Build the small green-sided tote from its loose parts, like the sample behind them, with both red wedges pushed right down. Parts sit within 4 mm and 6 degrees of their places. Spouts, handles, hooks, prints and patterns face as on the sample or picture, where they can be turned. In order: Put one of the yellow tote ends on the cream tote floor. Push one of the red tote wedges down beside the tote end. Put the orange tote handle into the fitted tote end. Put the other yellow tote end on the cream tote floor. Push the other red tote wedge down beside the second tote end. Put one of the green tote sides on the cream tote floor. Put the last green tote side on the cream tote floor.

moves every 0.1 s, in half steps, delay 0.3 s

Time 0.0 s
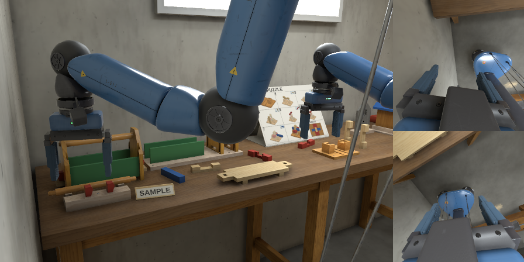C514 R594565489500600500598500522094e630525419 L444565408500600500598500521094e516526380

hold
B501500500
B504499501
B508497503
B512496505
R501502504 B515495506
B519494507
B522493509
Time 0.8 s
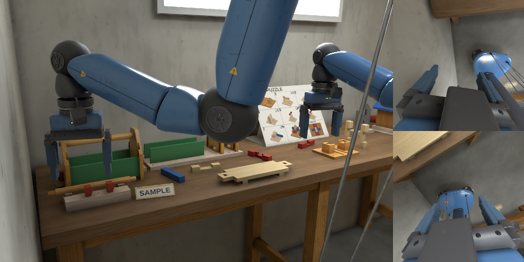C514 R593565491500600500597500522094e629525423 L444565410500600500598500522094e516526383

B525492510
B528492511
B531491512
B532490512
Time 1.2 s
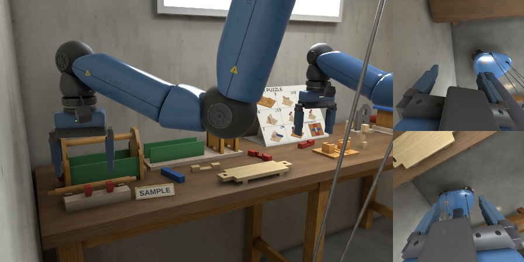C514 R591565502500600500597500525094e629525434 L443565416500600500597500525094e517526391

B534489513
B536489514
B538489515
B538488515
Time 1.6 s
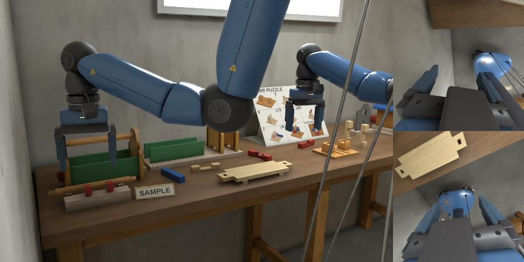C514 R587565515500600500596500528094e627525450 L443565424500600500596500528094e517526403

B538488515
B538488515
B538489514
B537489514
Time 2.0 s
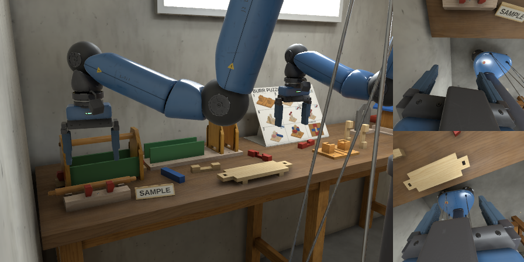C514 R582565532500600500595500533094e624525469 L441565435500600500595500532094e516526417

B536489514
B535489514
B533490513
B531491512
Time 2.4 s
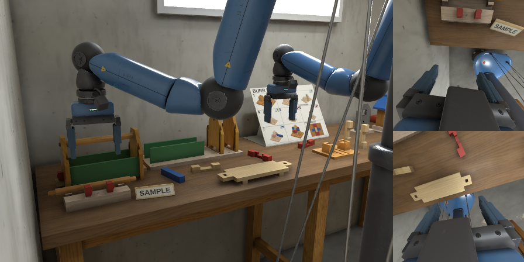C514 R574565551500600500593500537094e621525488 L439565447500600500593500537094e515526431

B528491511
B525492510
B522493508
B519494507
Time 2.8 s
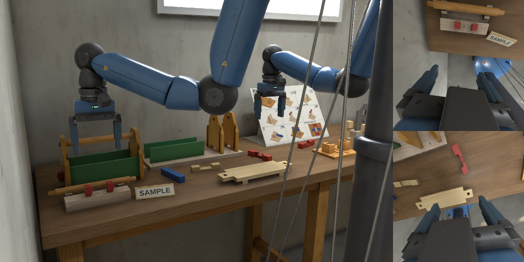C514 R568565565500600500591500541094e617525504 L437565456500600500591500541094e514526442

B515495506
B512496505
B509497503
hold
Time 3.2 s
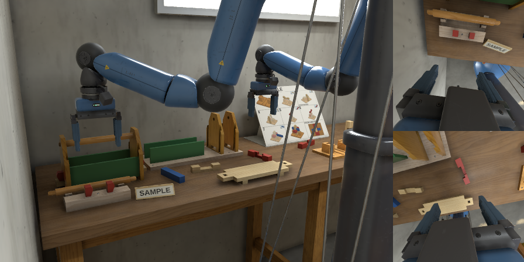C514 R565565572500600500590500543094e615525513 L436565460500600500591500542094e513526449

hold
hold
L501498496
hold
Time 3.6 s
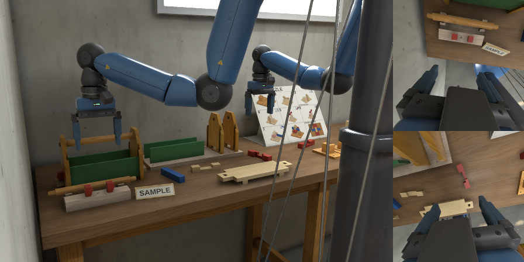C514 R563565576500600500590500543094e614525516 L436565463500600500590500543094e512526451

hold
hold
R488498507502500501460 L497506503499510502460
R473496515505500504460 L494512507499522502460
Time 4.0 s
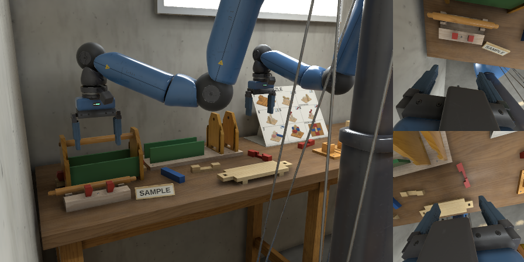C514 R564565575500600500590500543094e614525516 L436565462500600500590500543094e513526451

R451494526509498505460 L489522509497536503460
R432492537511498507500 L484530514495550505500
R412488550514498508460 L480536519494558507500
R399488557518498509473 L480538521494562507464
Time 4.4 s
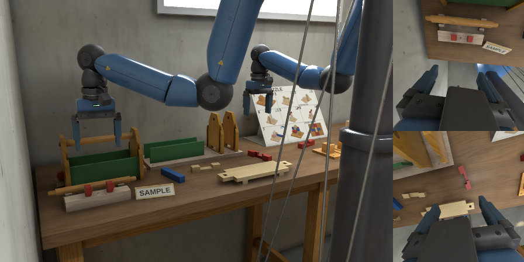C514 R560565577499600503590500544093e611523518 L435567463499600499595501532094e512526452

R397488557518498511500 L480538521492564506500
R402490554518498511500 L480536519490564506500
R419504546514498508500 L480538519490564506500
R441518534511498505500 L480538519490564506500
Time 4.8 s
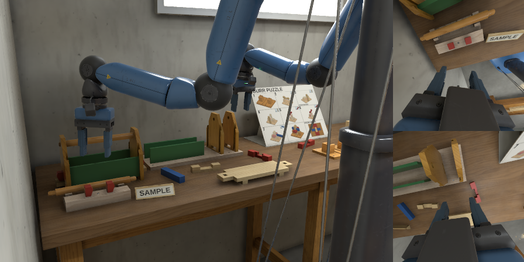C514 R539563589492599514589501545046e599517526 L431575467494600496599506487043e512526453

R468524520508498502500 L482538520489564503500
R487524509506498502500 L483538518489562503500
R498514501 L483536516489556503500
L486534515489548503500
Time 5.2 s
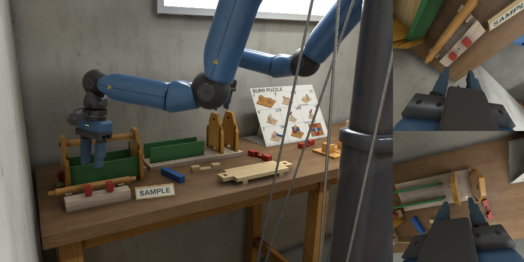C514 R523564598488597523589500546046e590510532 L426584472487599493580506441042e510525455

L491528510493532502500
L496522505498516501500
R500500500 L498512501
L500504500500502500500
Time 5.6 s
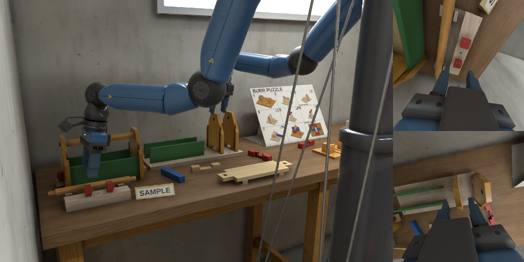C514 R522567598487596525588500547046e590510531 L422592475482598490551500414042e508524457

hold
hold
R500514500 L501512498
R500530500 L501528498
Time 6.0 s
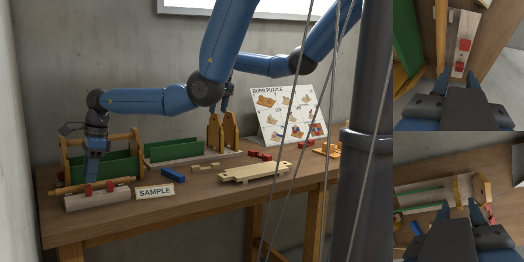C514 R522567598487596525588500547046e590510531 L422595476482598490546500411042e508524457

R501552498500502500500 L501536498
R501566498 L501538498500500500460
R501560498501502498500 L501534498499500502460
R500546500501500498460 L502524499499500502460
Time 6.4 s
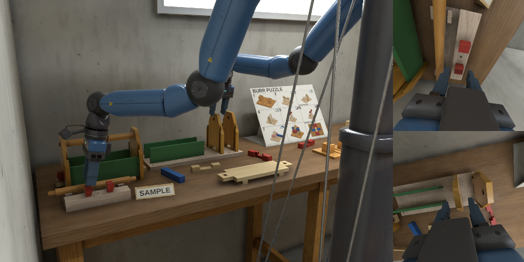C514 R522574598487596525589500546046e590510531 L422600476482598490547500411042e507524457

R502534499500500500460 L502512499
R502524499500500500460 L501502498500500500467
R502512499
R500502500 L500500500
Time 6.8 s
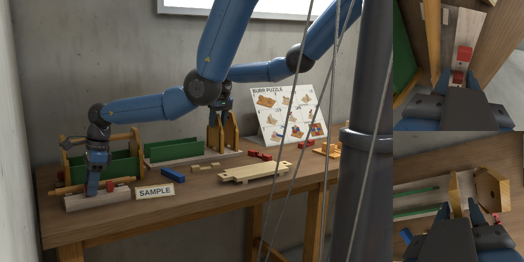C514 R522585598488596525589499546046e588508533 L422606475481598490546500411025e506524458

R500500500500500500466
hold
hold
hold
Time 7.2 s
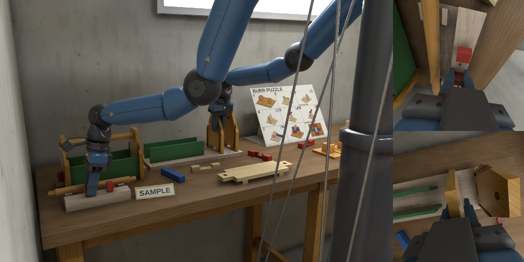C514 R522587598488596525589499546018e587507533 L422606475481598490546500411021e506524458

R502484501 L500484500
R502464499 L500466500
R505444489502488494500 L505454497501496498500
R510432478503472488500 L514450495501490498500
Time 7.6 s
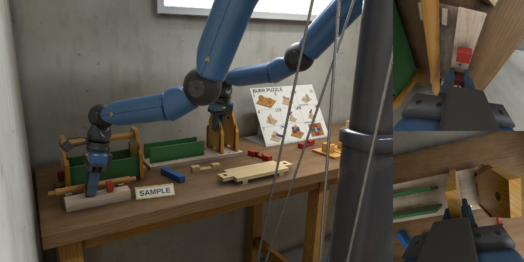C514 R522585598488596524589500546018e588508533 L422603475481598490547500411021e506524457

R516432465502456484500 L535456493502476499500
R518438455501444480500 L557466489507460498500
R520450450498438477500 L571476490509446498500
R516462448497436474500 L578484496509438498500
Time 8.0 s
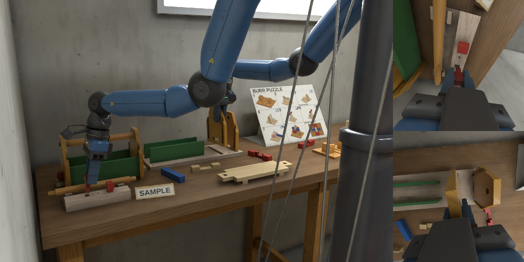C514 R525571592491597523574490567018e591512528 L428593474483598490558501419021e511525456

R512472447496434476500 L577492507509436496500
R508480446493434479500 L570496517509436496500
R503486445489436480500 L566496524509436496500
R497490443488436482500 L564498530509436496500
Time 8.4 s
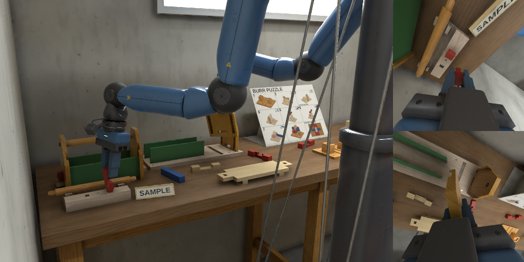C514 R528564582498598519537483591018e593515524 L442590474489599490586505449021e524528452

R493494442487436486500 L561500533509436496500
R490498439485436488500 L561500533509436496500
R486498438484434489500 L563500536507434496500
R482498437483434493500 L561500535507434496500
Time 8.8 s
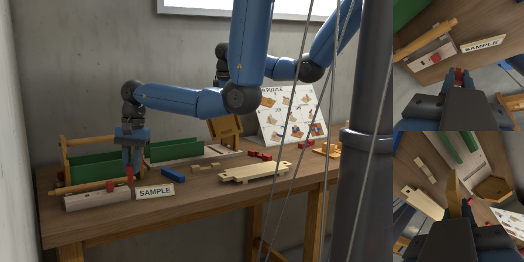C514 R528562570504599511486490598018e592516520 L457590481495600493600505496021e531529450

R481500439483436495500 L561500533505436495500
R481500439482436497500 L560500531506438493500
R480500436482436499500 L554500529504444493500
R480500436481436501500 L544500522502452494500
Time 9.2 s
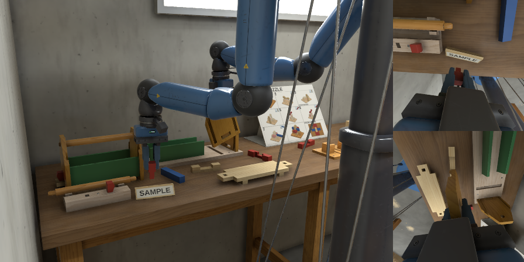C514 R524562554507600500435505576018e590515518 L472590489501600497587501550021e537529447

R480500436481436503500 L531500517501466496500
R482502437480436505500 L520500512502478499500
R481508439480434505500 L511500505502490499500
R481512439481434507500
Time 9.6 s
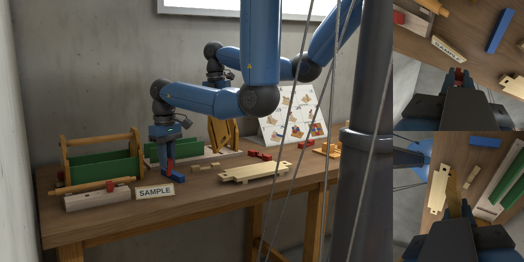C514 R520562542509599490409512540018e587515515 L480590494505600499568497573021e540529444

R482518437481436509500
R484524438483438510500
R487530449485446510500
R490532460487456509500 L500498500
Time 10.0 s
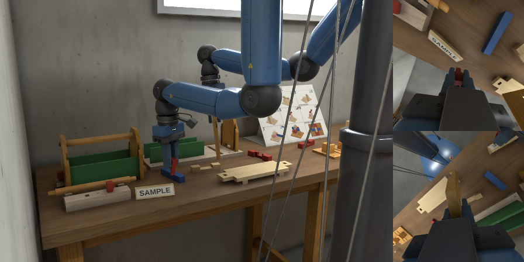C514 R516565528511597481401509489018e584514512 L482590495505600501565496576021e540528444

R499530475492472506500
R503526488496486505500
R505516497
hold
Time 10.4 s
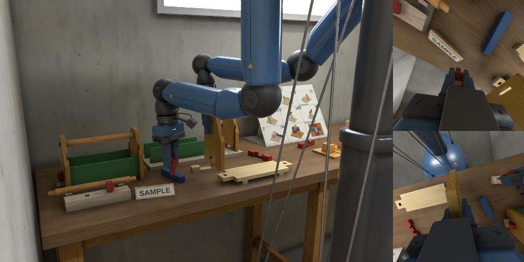C514 R514573518513596476411501455018e583513510 L481590495505600501565496576021e540528444

R499498502500500500500
R500498500
R500500500
R502514501
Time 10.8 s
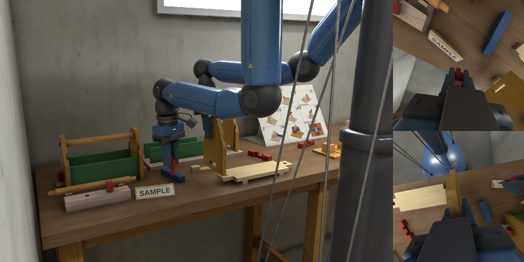C514 R515574518512596476411499454018e584514509 L482590495505600500565496576021e540529444

R504530501
R506548502499500498500
R506556502
R507544504
R509528505
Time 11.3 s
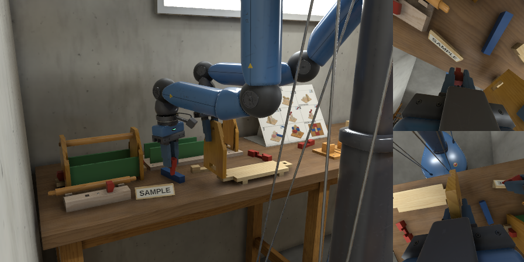C514 R515579518513596475411500454018e583514510 L481590495505600501565496576021e540529444

R509514505
R511502505
R513500506
R513500506
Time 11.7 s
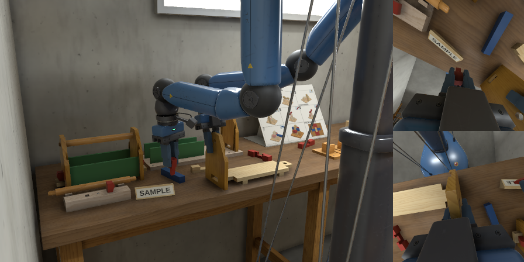C514 R517588519513596475411500454018e584514510 L481590495505600500565496576021e540528444

R517500507
R522500510
R529500514
R533500515
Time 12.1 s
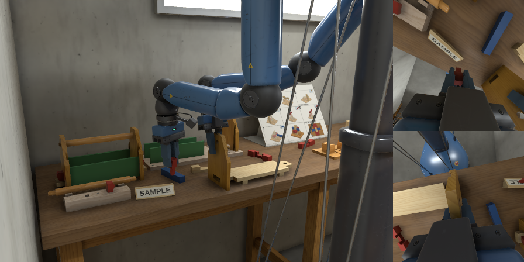C514 R520588521513596475411500454018e587515510 L481590495505600501565496576021e540529444

R530500512
R524500511501500498528
hold
R504500501
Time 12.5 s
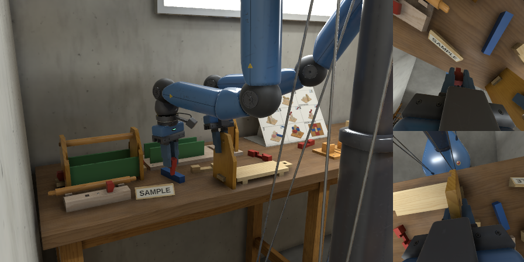C514 R526588524512596475411499454018e592518510 L482590495505600501565496576021e540529444

hold
R500500500
hold
R500500500
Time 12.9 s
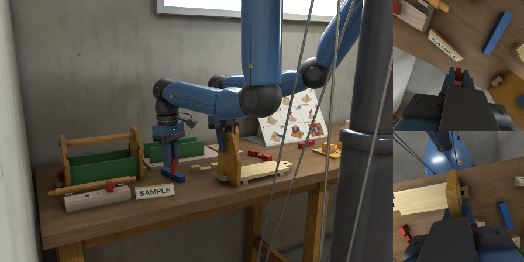C514 R528588524513596475411500454022e594519510 L481590495505600501565496576021e540529444

hold
hold
hold
R496484507 L507500504500492500500
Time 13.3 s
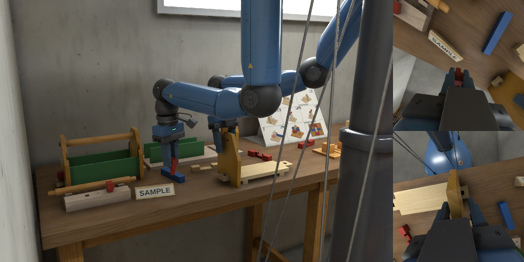C514 R528589525513596475411500454046e593519510 L482590495505600500565496576021e540529444

R492468514 L518500511501480498500
R486458527 L533500517499468496500
R483454541502504501500 L547502525500456494500
R473458567506516500500 L556502532500446492500
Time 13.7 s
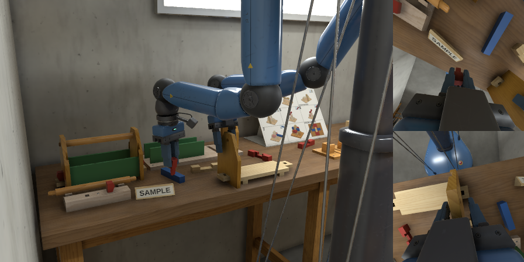C514 R527586526513596475411500454046e592518511 L483590495505600501561496579021e541528443

R468468587509530496500 L561502535501440490500
R478474589514546494500 L563502536499436489500
R493478577515558492500 L563502536497436489500
R506482562514562494500 L563502534497438489500
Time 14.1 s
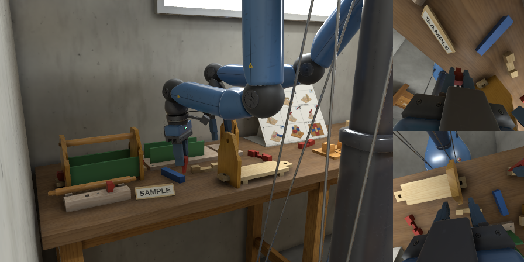C514 R521576540511597478406503465046e586513518 L495590502510599504523494597021e542528440

R513484549514562494500 L561504533497440489500
R516488540512558493500 L554508529497446489500
R514490533510552494500 L545512525498456491500
R510494524507538496500 L531518517498472493500
